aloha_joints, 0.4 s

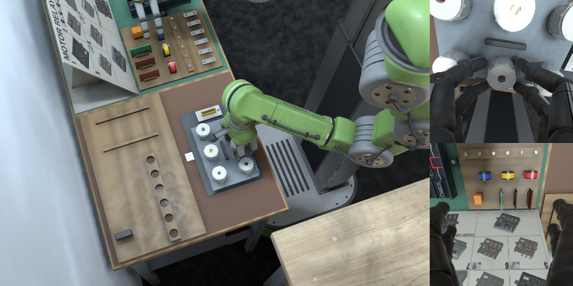R joints 22 -32 87 61 113 156 2, 415 -330 208, 0 0 -100, 0 100 0, 126, tips 18 -74 147, 18 74 147, -18 74 147, -18 -74 147. L joints -34 -36 39 103 130 135 -98, 286 56 65, -1 0 -100, 13 -99 0, 34, tips 18 25 147, 18 -25 147, -18 -25 147, -18 25 147. Torso joints 783. Base. Camera 513 488 1261, -13 -35 -93, -94 33 1
[-0.598, -0.630, 0.687, 1.792, 2.271, 2.352, -1.718, 0.27, 0.018, 0.025, 0.147, 0.018, -0.025, 0.147, -0.018, -0.025, 0.147, -0.018, 0.025, 0.147, 0.376, -0.566, 1.520, 1.069, 1.978, 2.714, 0.032, 1.00, 0.018, -0.074, 0.147, 0.018, 0.074, 0.147, -0.018, 0.074, 0.147, -0.018, -0.074, 0.147, 0.783, 0.000, 0.000, 0.000]

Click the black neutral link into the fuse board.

[-0.591, -0.652, 0.740, 1.807, 2.219, 2.423, -1.724, 0.21, 0.018, 0.020, 0.146, 0.018, -0.019, 0.145, -0.018, -0.019, 0.146, -0.018, 0.019, 0.146, 0.376, -0.566, 1.520, 1.069, 1.978, 2.714, 0.032, 1.00, 0.018, -0.074, 0.147, 0.018, 0.074, 0.147, -0.018, 0.074, 0.147, -0.018, -0.074, 0.147, 0.783, 0.000, 0.000, 0.000]
